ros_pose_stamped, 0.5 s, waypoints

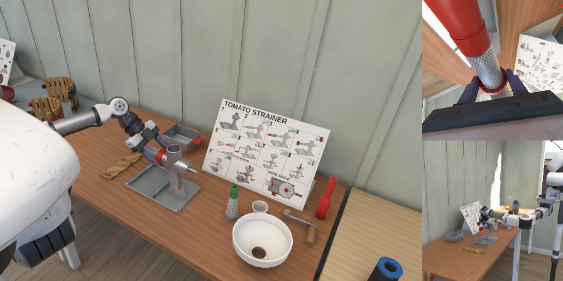R 728 116 152, 20 -62 -76, 97 -1 26, 59. Base. Camera 78 -457 814, 71 41 -57, 52 -85 4
pose: {position: {x: 0.7276, y: 0.1157, z: 0.1518}, orientation: {x: 0.696, y: 0.630, z: -0.142, w: 0.314}}
gripper: {position: 0.0585}
base: {forward: 0.0000, left: 0.0000, turn_left: 0.000}

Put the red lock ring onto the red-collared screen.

pose: {position: {x: 0.7280, y: 0.1154, z: 0.1498}, orientation: {x: 0.687, y: 0.430, z: 0.171, w: 0.560}}
gripper: {position: 0.0545}
base: {forward: 0.0001, left: -0.0001, turn_left: 0.000}
